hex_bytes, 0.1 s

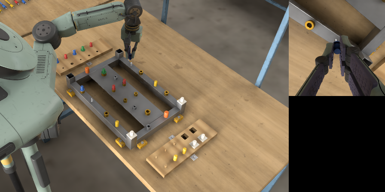R 3 1024 1211, 0 100 0, -97 0 22, 9. Base. Camera 1146, 5 73 68, 100 -6 0

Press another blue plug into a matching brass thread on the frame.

86A733804800800800FF1800800800
